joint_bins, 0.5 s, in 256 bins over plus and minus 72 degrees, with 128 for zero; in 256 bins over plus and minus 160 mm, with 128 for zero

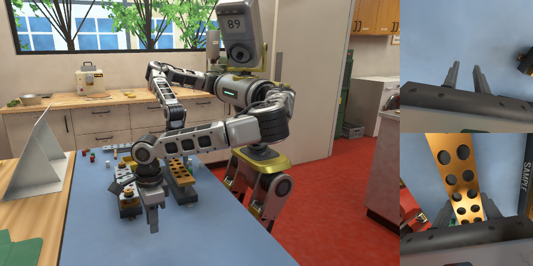R joints 105 5 -113 102 -79 66 4, 354 36 85, 0 -1 -100, 100 -4 0, 58. L joints 93 49 -106 79 -86 77 -151, 516 319 73, 0 0 -100, 0 -100 0, 30. Torso joints 434. Base. Camera 629 908 513, -37 -87 -31, -92 40 -1

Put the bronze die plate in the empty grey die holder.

127 128 127 128 127 127 128 110 128 128 128 128 128 128 128 69 128 128 128 128
